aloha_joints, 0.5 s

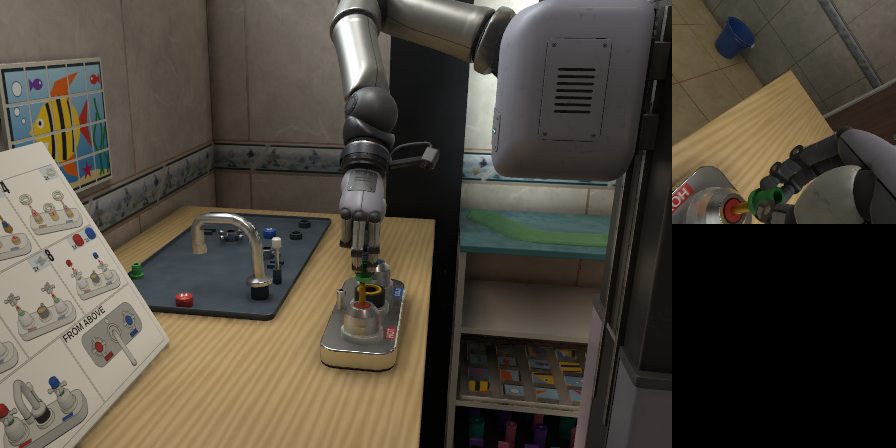R joints 110 17 59 129 62 23 -144, 278 136 124, 4 5 -100, -5 100 5, 5, tips 12 30 104, 20 47 105, 4 49 105, -8 36 47. Torso joints 824. Base. Camera 183 861 396, 17 -94 -29, -98 -18 1
[1.920, 0.289, 1.027, 2.249, 1.074, 0.398, -2.506, 0.06, 0.012, 0.030, 0.104, 0.020, 0.047, 0.105, 0.004, 0.049, 0.105, -0.008, 0.036, 0.047, 0.824, 0.000, 0.000, 0.000]

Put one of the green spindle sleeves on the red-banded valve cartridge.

[1.927, 0.276, 1.018, 2.229, 1.093, 0.382, -2.519, 0.00, 0.014, 0.046, 0.098, 0.018, 0.038, 0.102, 0.005, 0.040, 0.101, -0.008, 0.035, 0.048, 0.824, 0.000, 0.000, 0.000]
